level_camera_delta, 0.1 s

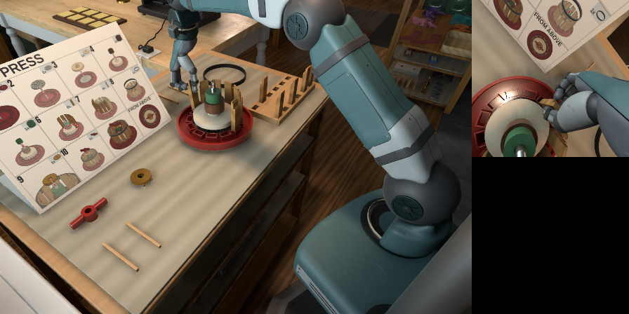R -103 444 751, 53 80 -28, -71 60 38, 4, tips 19 57 117, 23 76 95, 4 77 101. Base. Camera 572, 0 68 73, 100 0 0

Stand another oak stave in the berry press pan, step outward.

R498502500500499500496t501507496i500499500m500500500 B500500500
